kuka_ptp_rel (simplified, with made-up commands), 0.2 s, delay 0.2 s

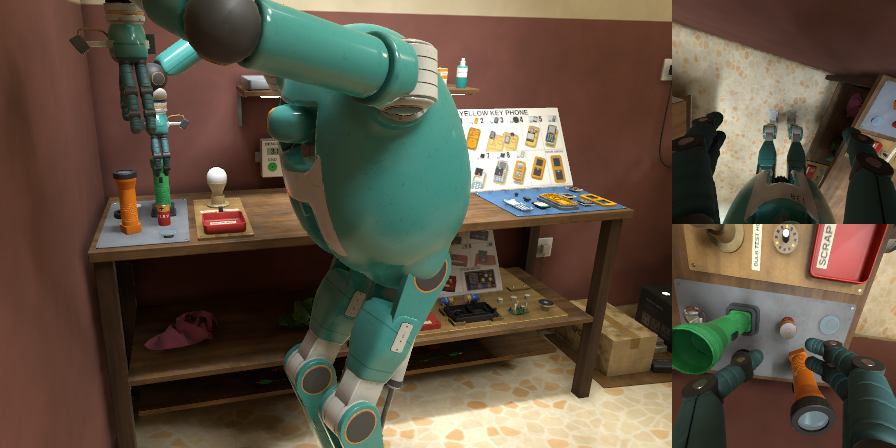R joints 74 120 -85 118 101 -58 -75, 306 -516 882, 1 -1 -100, 4 100 -1, 45, tips 0 -32 145, 12 31 146, -12 31 146. L joints 113 39 -59 93 -77 106 -8, 439 11 1089, 0 0 -100, 0 -100 0, 126, tips 0 75 145, 12 -74 147, -12 -74 147. Torso joints 447. Base. Camera 592 979 1221, -46 -83 -32, -88 48 2

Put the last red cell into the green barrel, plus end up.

R: PTP_REL {A1 -1.79, A2 -2.56, A3 -1.26, A4 -1.17, A5 -1.96, A6 2.85, A7 -3.85}
R: GRIP(45.6)
L: PTP_REL {A1 -0.01, A2 0.02, A3 0.01, A4 0.05, A5 0.01, A6 -0.01, A7 0.03}
